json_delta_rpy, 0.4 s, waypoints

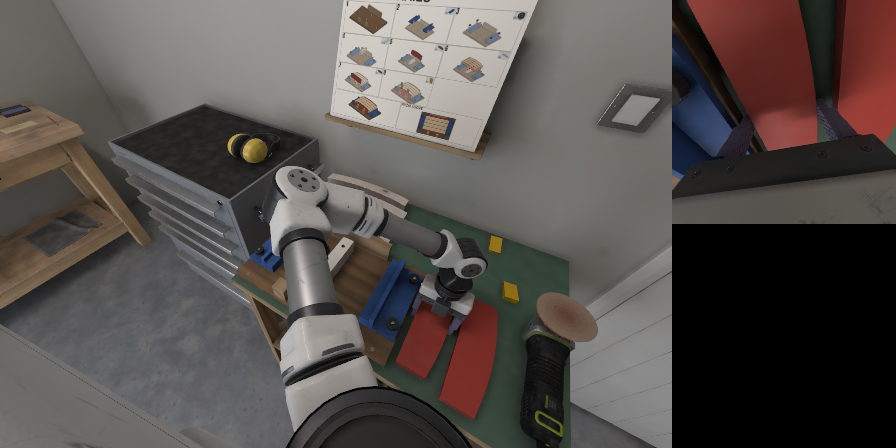R 618 -85 17, -14 2 -99, -17 -99 0, 83. Base. Head 22 45. Camera 245 30 663, 66 27 -71, 37 -93 0

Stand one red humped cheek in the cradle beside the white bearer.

{"arm": {"position": {"x": 0.0, "y": -0.1, "z": 30.9}, "rotation": {"roll": -0.1, "pitch": 0.0, "yaw": 0.0}, "grip": 0.66}, "head": {"pan": -0.1, "tilt": 0.0}}
